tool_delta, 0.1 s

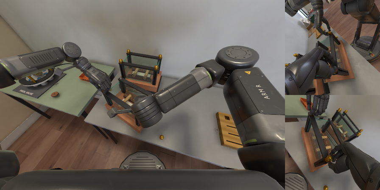R -14 439 239, 0 100 0, -10 0 99, 13, tips 14 33 123, 24 70 126, 4 53 123, -13 57 121, -28 59 109. L -228 425 369, 1 100 0, -93 0 37, 14, tips 15 -35 123, 21 -64 125, 4 -64 125, -13 -65 121, -28 -65 110. Base. Head 0 51. Camera 654, 0 79 62, 100 0 0

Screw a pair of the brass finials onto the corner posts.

R503501499500500500504t501498500i500503500m500502500r500504500l500504500 L499502487499500492520t500513501i500493500m500492500r500494500l501492500 B500500500 E500500
